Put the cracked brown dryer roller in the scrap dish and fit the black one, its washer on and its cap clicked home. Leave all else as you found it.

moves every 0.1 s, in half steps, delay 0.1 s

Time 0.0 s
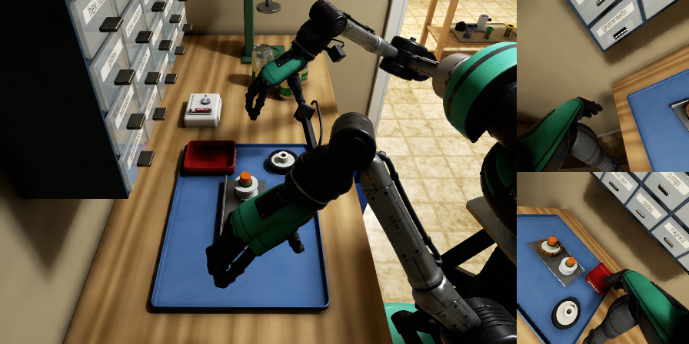C543 R508637442501600500403501476096t515488623i521606624m504606625r487607622l472604602e591631491 L496624332501600500597499524096t515512623i521394624m504394625r487393622l472396602e570634304

hold
R501500497 L501500497
R500500494 L502500495 B500499499
R498498490 L502500490 B499497498
R496498486500498500500 L501498487500498500500 B499496497
R496500484 L501498482 B499495496
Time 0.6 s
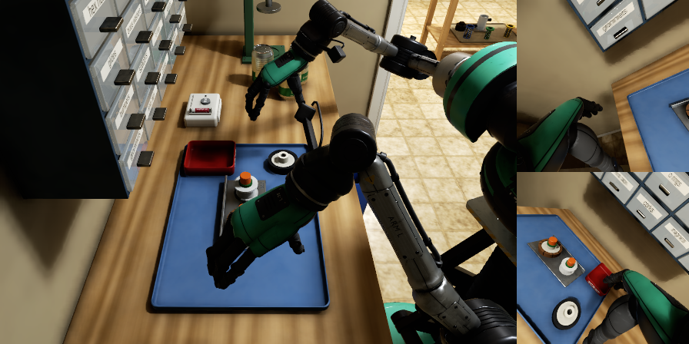C543 R508637441501600500403501476096t515488623i521606624m504606625r487607622l472604602e591629492 L496624332501600500597499524096t515512623i521394624m504394625r487393622l472396602e570635304

R495500478500498500500 L503498477500498500500 B498494495
R495500472500496500500 L504500472500498500500 B497493494
R494498470 L505498470500496500500 B497492493
R493498466498498501500 L505498465 B498490492
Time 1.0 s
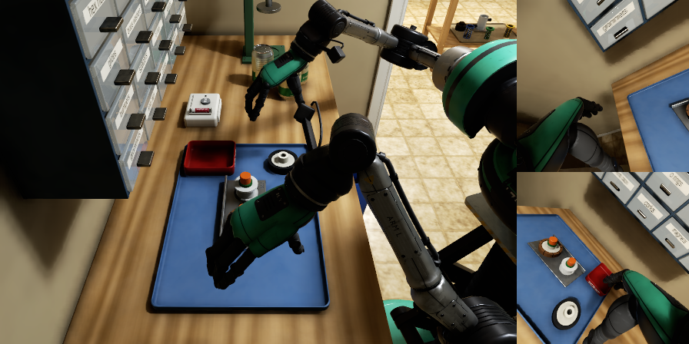C543 R508637441501600501403501476096t515488623i521606624m504606625r487607622l472604602e592622497 L496624332501600500597499524096t515512623i521394624m504394625r487393622l472396602e570635306

R491498463498496501500 L504500462500496500500 B497489492
R490500461 L502502458500496500500 B497489491
R491500458500496500500 L507500454500496500500 B496488490
R491498452500496500500 L508498451500496500500 B496487489
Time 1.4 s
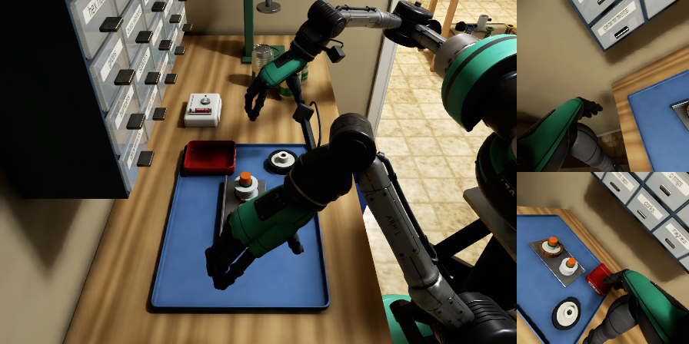C543 R508637442501600500403501476096t515488623i521606624m504606625r487607622l472604602e593605503 L496624332501600500597499524096t515512623i521394624m504394625r487393622l472396602e569637308

R490498450498496501500 L507498449500496500500 B496486489
R490498450498494501500 L506498448500496500500 B496486488
R487500447498494501500 L506500446500494500500 B495485488
R486500445498496501500 L507500443 B495484488
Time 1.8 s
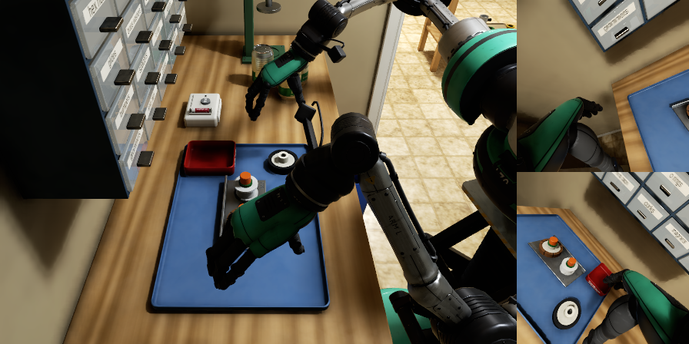C543 R508637442501600501403501476096t515488623i521606624m504606625r487607622l472604602e594587505 L496624331501600501597499524096t515512623i521394624m504394625r487393622l472396602e570638311

R490498444498496501500 L509500442497496499500 B496484487
R490498444498494501500 L508498440497494499500 B496484487
R484500442500494500500 L505500439500494500500 B495484487
R486500441500494500500 L508500440500494500500 B495484487
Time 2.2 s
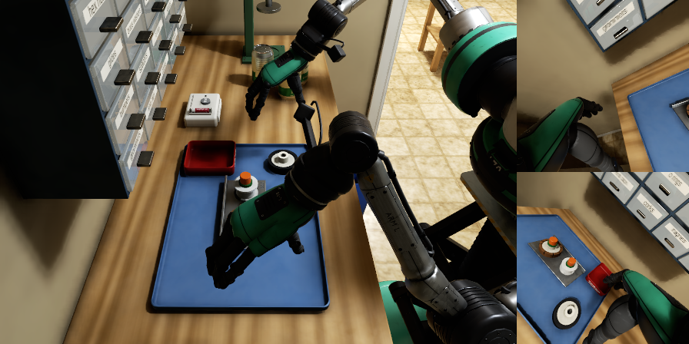C543 R507637441501600500403501476096t515488623i521606624m504606625r487607622l472604602e592577506 L496624331501600500597499525096t515512623i521394624m504394625r487393622l472396602e570639315

R489498442499494503500 L510498442500494500500 B495484487
R488498444498496501500 L508498440500494500500 B495484487
R488500444498496501500 L506500441500496500500 B495484487
R489498446500494500500 L507500443500496500500 B495484487
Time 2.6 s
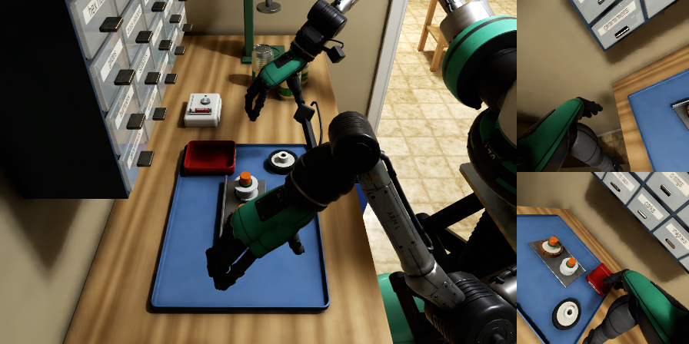C543 R508637441501600500403501476096t515488623i521606624m504606625r487607622l472604602e590571507 L496624331501600500597499525096t515512623i521394624m504394625r487393622l472396602e571639319

R489498446500494500500 L507500445500494500500 B496485488
R489500448498496501500 L508498447500494500500 B496486488
R488500451498496501500 L506500448500496500500 B496486489
R489498453501496502500 L505500450500496500500 B496486489
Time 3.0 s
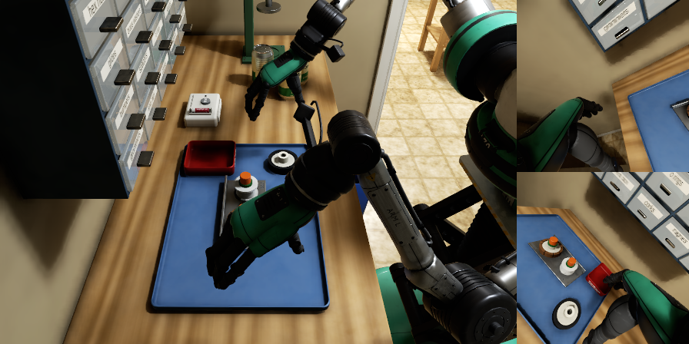C543 R507638441501600500403501476096t515488623i521606624m504606625r487607622l472604602e589568507 L496624331501600500597499525096t515512623i521394624m504394625r487393622l472396602e572640323

R492498456500496500500 L505498455500496500500 B496487490
R492498460500496500500 L505500459500496500500 B496489490
R493500462500496500500 L505500461500496500500 B497490491
R492498464 L505500461 B497490492
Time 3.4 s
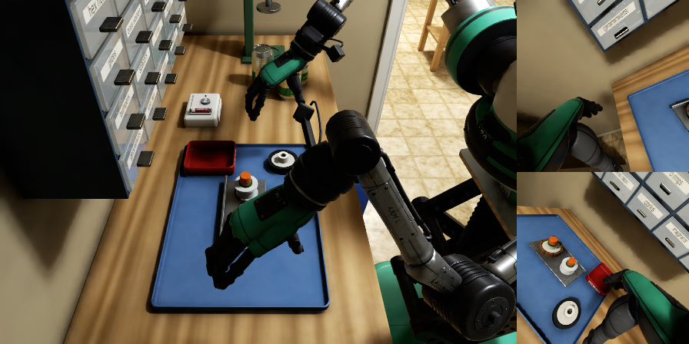C543 R508637442501600500403501476096t515488623i521606624m504606625r487607622l472604602e588566507 L496624332501600501597499524096t515512623i521394624m504394625r487393622l472396602e572639326

R491500469500498500500 L503500466498498501500 B498491493
R494500474498496501500e483510490 L505498474498498501500 B498492494
R495500476e482516499 L503498477500496500500 B498493495
R497500482e483516501 L502500480 B498495496
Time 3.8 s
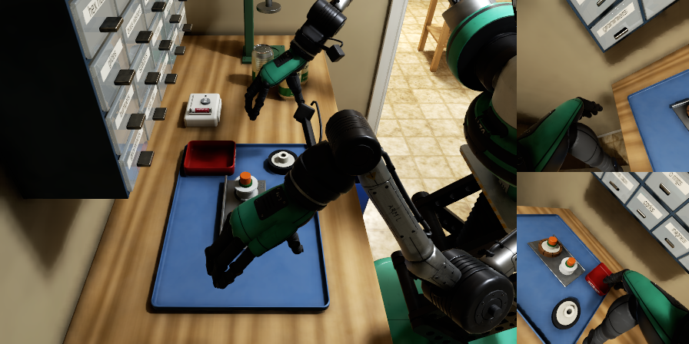C543 R507638442501600500403501475096t515488623i521606624m504606625r487607622l472604602e587567509 L496624332500600500597500524096t515512623i521394624m504394625r487393622l472396602e573639328

R498496486501500502500e488510498 L502498484 B499496496
R498500490e491510499 L502502488
R498500494500498500500 L500500494 B500498499
hold
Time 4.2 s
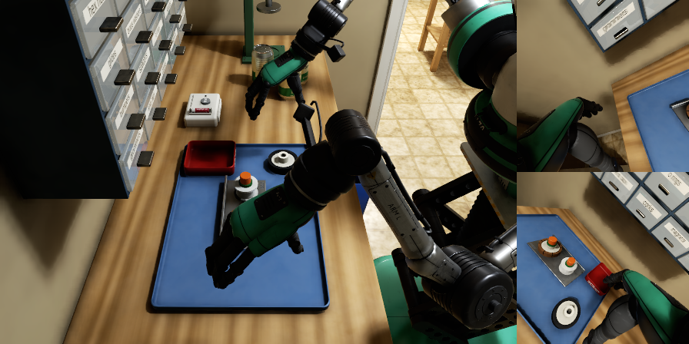C543 R507637442501600500403501476096t515488623i521606624m504606625r487607622l472604602e586569511 L496624332500600500597499524096t515512623i521394624m504394625r487393622l472396602e573639329

hold
L503498501
hold
hold
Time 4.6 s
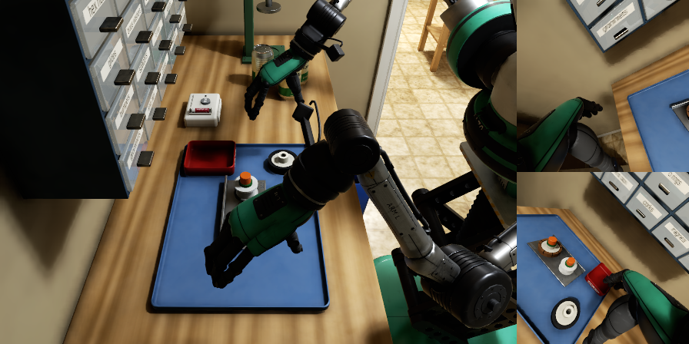C543 R507637442501600500403501476096t515488623i521606624m504606625r487607622l472604602e586569511 L496624332500600500597500524096t515512623i521394624m504394625r487393622l472396602e573639329

hold
hold
R500498504
R499490518501502502500
R499482539504506505500
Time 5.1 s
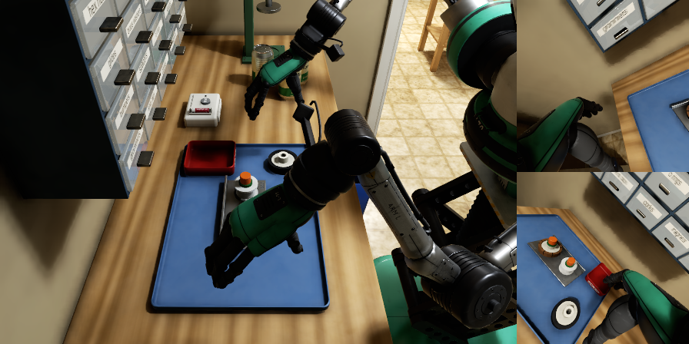C543 R507637442501600500403501476096t515488623i521606624m504606625r487607622l472604602e587569512 L496624332501600500597499524096t515512623i521394624m504394625r487393622l472396602e573639329

R500472563505510507500
R502464584505512507500e546490537
R509458600508514508500e557492543
R517456610508516508500e566498550
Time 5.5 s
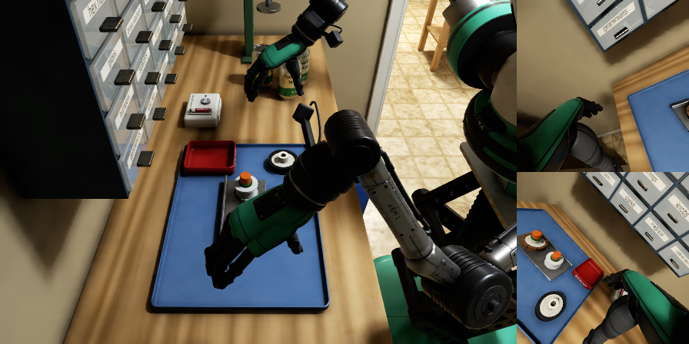C543 R507630458496600504401497483096t515488623i521606624m504606625r487607622l472604602e597568520 L496624332501600500597499524096t515512623i521394624m504394625r487393622l472396602e573639329

R526458615505518507500e575508556
R535460615500518506500e580518558
R543468608500514504500e581532560
R550478594498512505500e578546557
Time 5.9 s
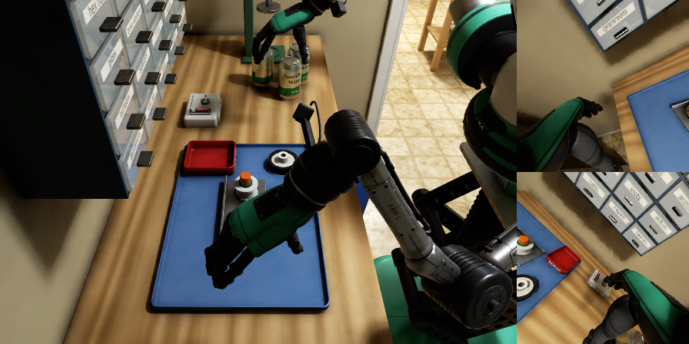C543 R513622483491599506400491496096t515488623i521606624m504606625r487607622l472604602e614572533 L496624332501600500597499524096t515512623i521394624m504394625r487393622l472396602e573639329

R556490577495510504500e572560553
R555498553492504501500e561572548
R549506529490498502500e547578539
R544510506488492503500e533584532
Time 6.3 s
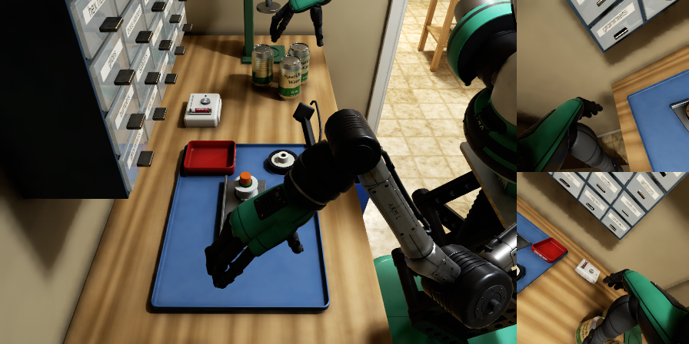C543 R525620497488599501401487501096t515488623i521606624m504606625r487607622l472604602e627588544 L496624332500600500597499524096t515512623i521394624m504394625r487393622l472396602e573639329

R539510484490488502500e517584525
R534510467491484504500e500582515
R528508454493482505500e489572509
R524502449495480504500e482564503 Le501500497
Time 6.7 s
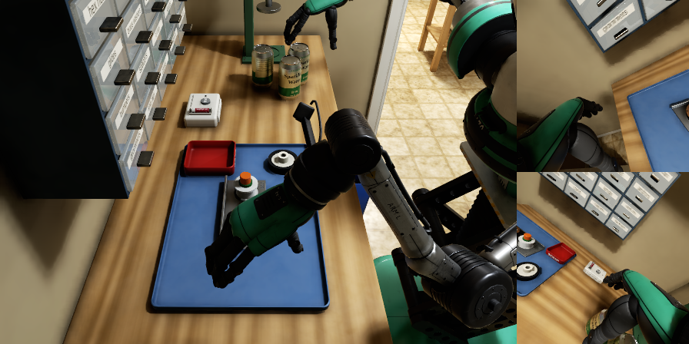C543 R532622492484598492402484493096t515488623i521606624m504606625r487607622l472604602e628607548 L496624332501600500597499524096t515512623i521394624m504394625r487393622l472396602e573639329

R522498448496480506500e478554498
R521494441497478508500e471552497
R517496452498482505500e475542497
R511494465497486503500e479528496
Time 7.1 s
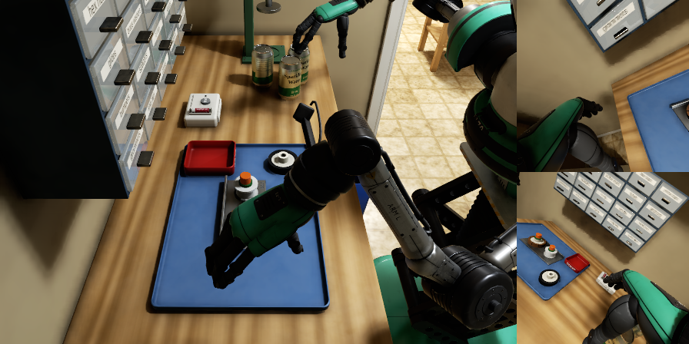C543 R536622481481597487405479479096t515488623i521606624m504606625r487607622l472604602e623617547 L496624332501600500597499524096t515512623i521394624m504394625r487393622l472396602e573639329

R508496477499490503500e486520497
R504498490
hold
hold
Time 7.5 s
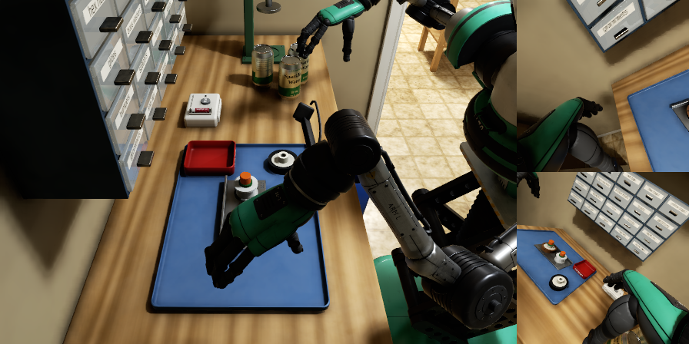C543 R538621476480597485406477474096t515488623i521606624m504606625r487607622l472604602e621619547 L496624332500600500597500524096t515512623i521394624m504394625r487393622l472396602e573639329

hold
Rr500499500
Ri501500500m501500500r500482501l500495503
Ri502500500r501452490l503467506
Ri502500500m502500500r502438461l507440489
Rr502458450l507444459
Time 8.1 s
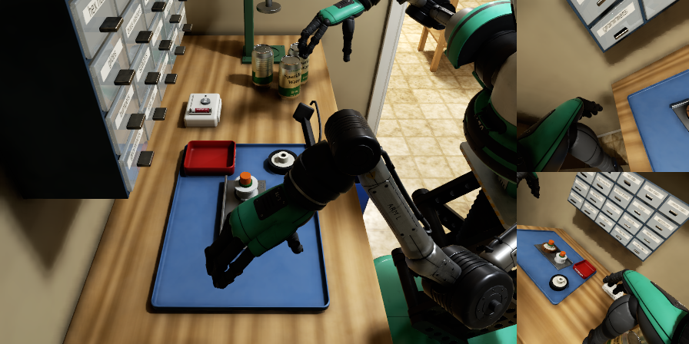C543 R538621476480597485406477474096t515488623i523605624m505606625r488569617l474581609e621619547 L496624332500600500597499524096t515512623i521394624m504394625r487393622l472396602e573639329

Rr501485463l502473455
Rr501499482l501496474
hold
Rr500500495l501500498
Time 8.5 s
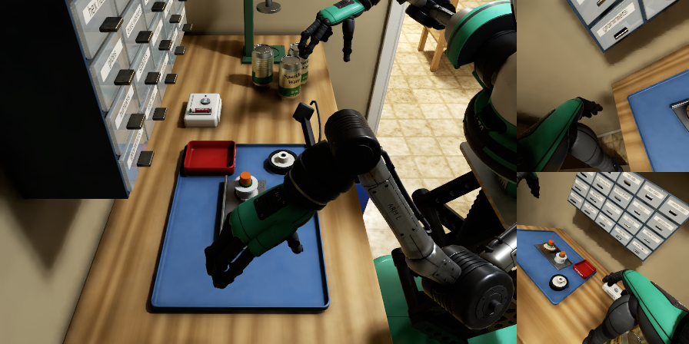C543 R538621476480597485406477474096t515488623i523606624m506606625r490540569l478539564e621619547 L496624332500600500597499524096t515512623i521394624m504394625r487393622l472396602e573639329

Rr500500498 Lr500501500
Rl500500498 Li501500500m501500500r500518501l500505503
Rl500500498 Li502500500r501547490l503533506
Li502500500m502500500r502562461l507560489
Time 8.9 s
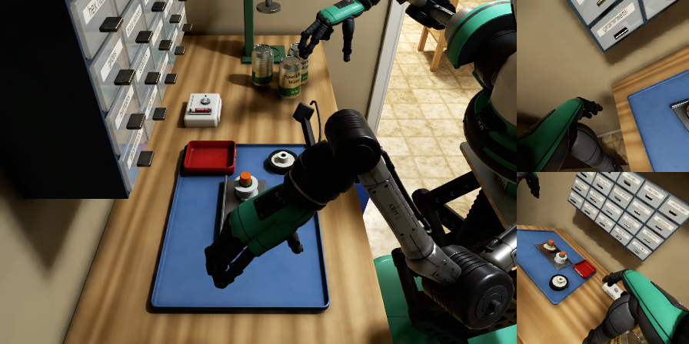C543 R538621476480597485406477474096t515488623i523606624m506606625r490540566l479539562e621619547 L496624332500600500597499524096t515512623i522395624m504394625r488406623l472400605e573639329

Rl500500498 Lr502542450l507556459
Lr501516459l502527455
Ll501504474
hold
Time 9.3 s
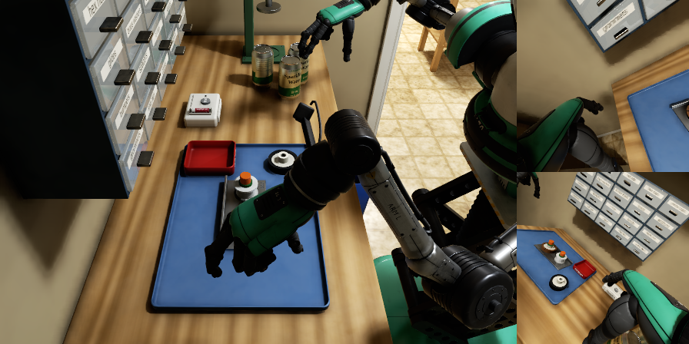C543 R538621476480597485406477474096t515488623i523606624m506606625r490540566l478539560e621619547 L496624332500600500597499524096t515512623i523394624m506394625r490460570l478462566e573639329

R499500498t500502501i500495501m500498500 L499500503t500498501i500505501m500502500r501500498l501500496
R486506488501500497500t500507501i500489501m500492500 L497506523500506500500t500493501i500511501m500508500
R470514474502502495500t500511501i501486501m500488500 L495514550500512500500t500489501i501514501m500512500r500500499
R452524457506504493500t500512501i501488500m500488500 L491522577500520500500t500488501i501512500m500512500
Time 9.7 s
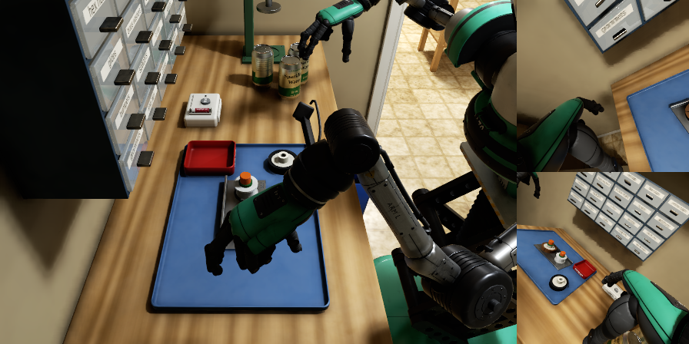C543 R536622475482597485406478474091t515493624i523596626m506601625r490540566l478539559e613624544 L496624335500600500598500521091t515507624i523404626m506399625r490460566l479461560e573640331

R436532444507504491500t500512500i500496500m500489500 L488528596500524500500t500488500i500511500m500512500
R431534438507504491500t500505500i500497500m500495500 L486528603500526500500t500488500i500511500m500512500
R433534437510504492500t500504500i500498500m500496500 L486528603500526500500t500488500i500511500m500512500
R433532437510506492500t500506500i500496500m500497500r500500499 L489528604500528500500t500488500i500505500m500512500
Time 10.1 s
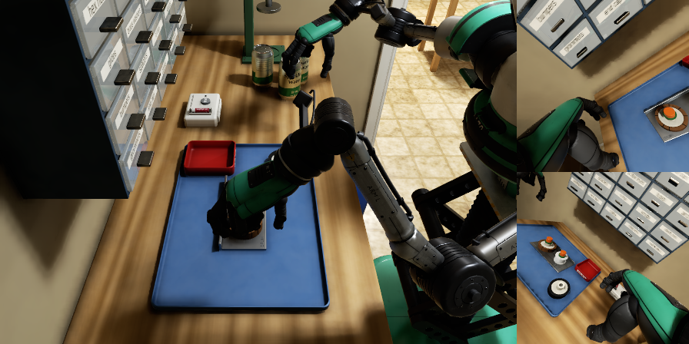C543 R522629463489599491404487476069t515505624i524588626m506589625r490540566l478539559e589632530 L493630356500600500600500504060t515492624i524419626m506415625r490460566l479461560e570644339

R433534437507506491500t500501500i500499500m500499500 L489530604503528501500t500491500i500505500m500505500
R432534440507504491500t500505500i500498500m500497500 L489536600503526501500t500497500m500505500
R432534441507504491500t500499500i500501500m501500500 L488544592500526500500t500498500
R443530450506504493500 L492550564500518500500t500495499i500503499m500504499r500500499l500500499
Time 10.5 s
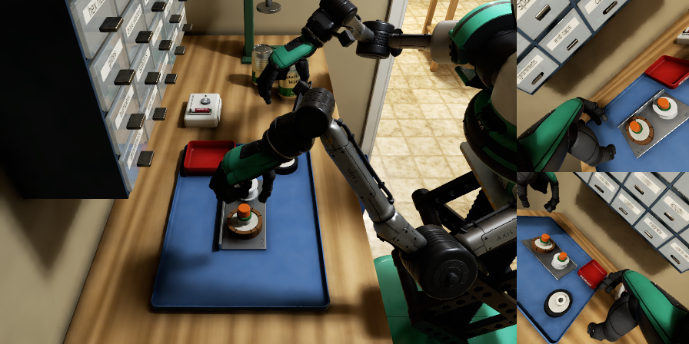C543 R508637450497600497402496478062t515509625i524586626m506586625r490540566l478539559e575632514 L490638378500600500599500483043t515482625i524425626m506425625r490460566l479461560e569647348

R459522463505504496500m500501500 L497552534t500499500i500501500m500501500r500499500
R478512479 L501532513m500499500r500500501
R493504494t500499500 Lt500501500r500500501
L502500499
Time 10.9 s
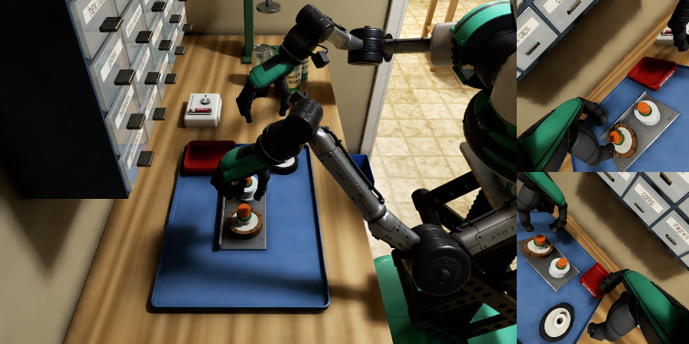C543 R500641443500600501402500480065t515508625i524587626m506587625r490540566l478539559e570632508 L489647385500600500598500478040t515481624i524426626m506426625r490460566l479461559e571651349

hold
hold
L499512498
L499526498t500498500i500503500m500502500
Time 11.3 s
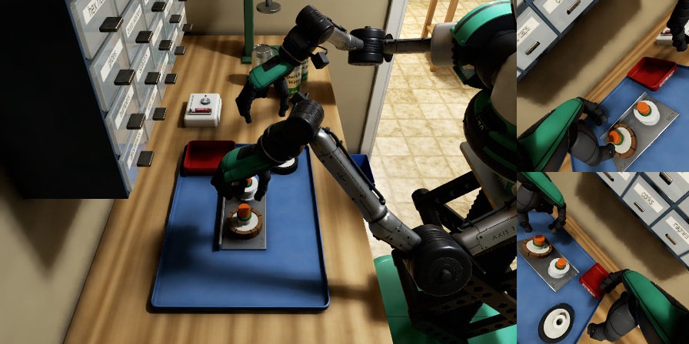C543 R500641443500600500402500480065t515507625i524587626m506587625r490540566l478539559e571632508 L489647385500600500598500478040t515480624i524426626m506425625r490460566l479461559e572651349

L500534500i500502500m500501500
L500534500t500489499i499506499m500505499r500500498l500499499
L500532500t500498500i500502500m500503500r500500499l500499500
L500528500t500493499i500505499m500504499r500500499l500500499
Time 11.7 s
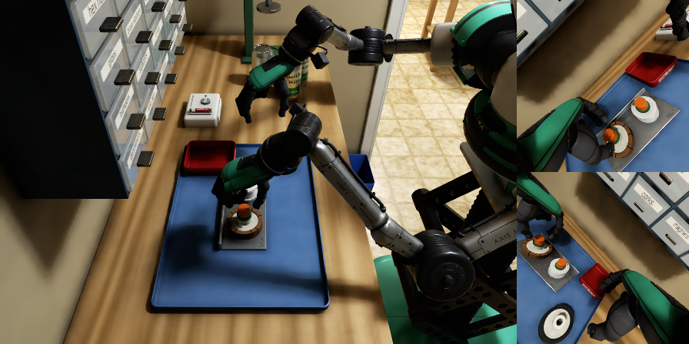C543 R500641443500600500402500480065t515507625i524587626m506587625r490540566l478539559e571632508 L489654385500600500598500478030t515474624i523431625m506429625r490460565l478461559e574655348

L500518500t500503500i500499500m500500501r500500501l501500501
L500506500
Lt500504501
Lt500500501i500501501m500502500
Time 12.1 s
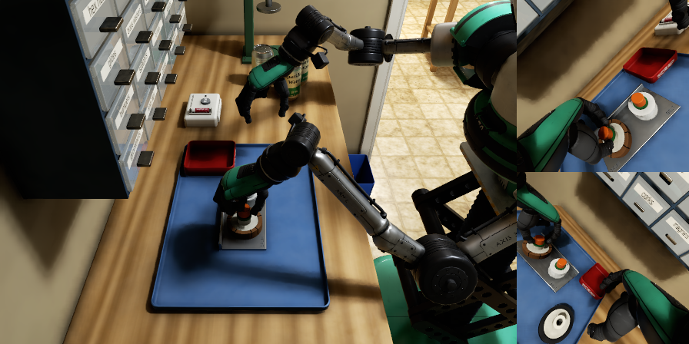C543 R500641443500600500402500480065t515507625i524587626m506587625r490540566l478539559e571632508 L489658385500600500598500478031t515476624i523430625m506429626r490460566l479461560e575656348

Lt500496500i500504500m500506499
Lt500495500i500505500m500506500
Lt500495500i500506500m500505500
Lt500496500i500505500m500505500
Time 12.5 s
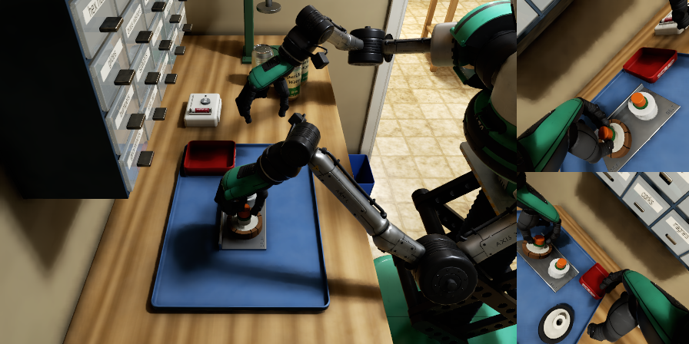C543 R500641443500600500402500480065t515507625i524587626m506587625r490540566l478539559e571632508 L489658385500600500598500478023t515473624i523434625m506435625r490460566l479461560e575656348

Lt500501500i500505500m500505500
Li500506500m500505500
Lt500495499i500502499m500502499
Lt501484496i499506497m500506497r500500498l500500498
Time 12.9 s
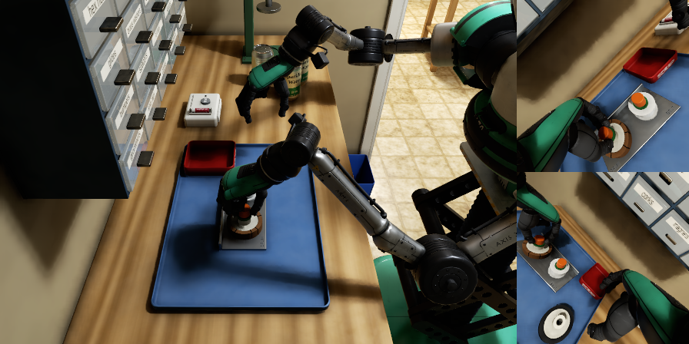C543 R500641443500600500402500480065t515507625i524587626m506587625r490540566l478539559e571632508 L489657385500600500598500478019t515473625i524440626m506439626r490460566l479461560e575656348

Lt502475492i498510496m500510495r500500497
Lt503473490i498512495m499512494r500500497l500500497
Li498513495m499513494r500500497
Lr500500497l501499498
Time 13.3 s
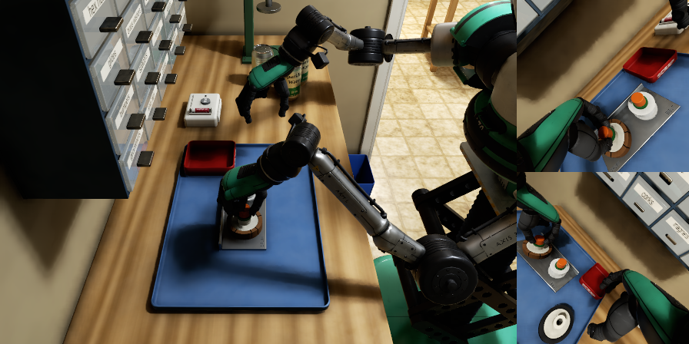C543 R500641443500600500402500480065t515507625i524587626m506587625r490540566l478539559e571632508 L489658385500600500598500478015t515469624i524440625m506439625r490460563l479461557e575656348

Lr500500497l501499498
Lr500500497l500499498
hold
L500488500i497512496r500499497l500500498
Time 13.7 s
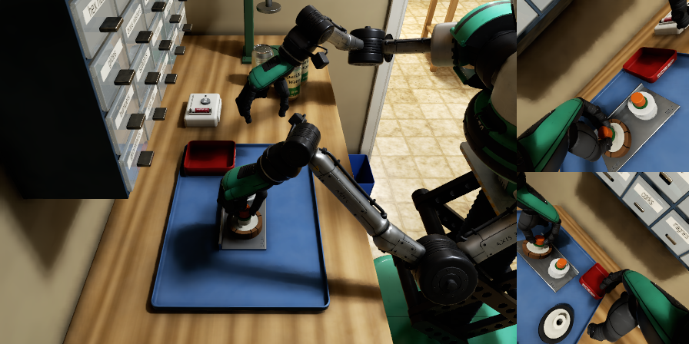C543 R500641443500600500402500480065t515507625i524587626m506587625r490540566l478539559e571632508 L489658385500600500598500478014t515469624i524441625m505440625r490460560l479459554e575656348

L500478500
L500470500l500499498
L502472499
L503474486i498513495r500499499l500499499
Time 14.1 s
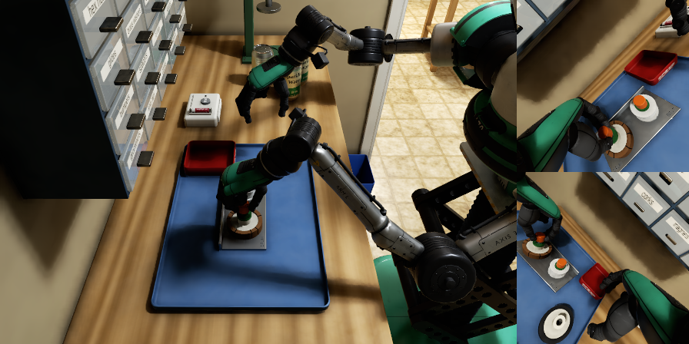C543 R500641443500600500402500480065t515507625i524587626m506587625r490540566l478539559e571632508 L489653385500600500598500478014t516469624i524440625m505440625r490459557l478459552e573654349

L507474469t501478492i498512496m500511495l500500499
L511490443t500483495i498509497m500509496l500500499
L514508423r499499499
L515524416
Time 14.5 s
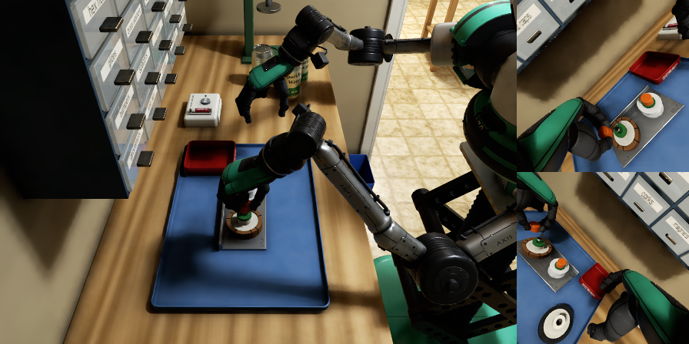C543 R500641443500600500402500480065t515507625i524587626m506587625r490540566l478539559e571632508 L491650376500600500598500478015t516469624i524440625m505440625r490458556l478458551e575654343

L514532418
L511548433
L508562451
L506560472
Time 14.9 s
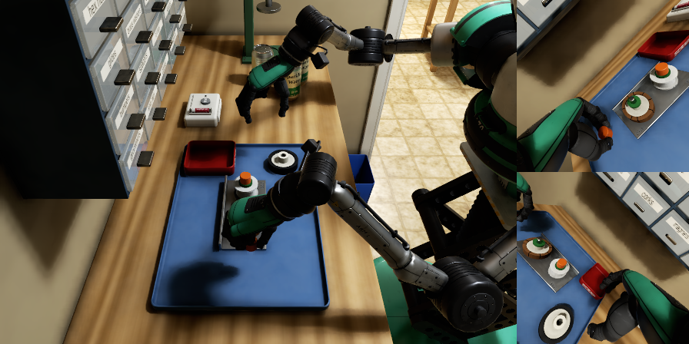C543 R500641443500600500402500480065t515507625i524587626m506587625r490540566l478539559e571632508 L493659360500600500598500478015t516470624i523440625m505440625r490458556l478458551e584660335

L504548488
L501526497
hold
L501500502
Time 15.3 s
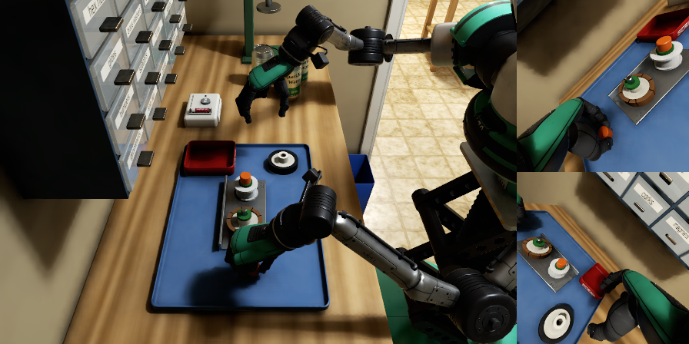C543 R500641443500600500402500480065t515507625i524587626m506587625r490540566l478539559e571632508 L494667357500600500598500478015t516470624i523440625m505440625r490458556l478458551e587662334

hold
hold
hold
L500504500t499482494m501508496r500499500
L500510500
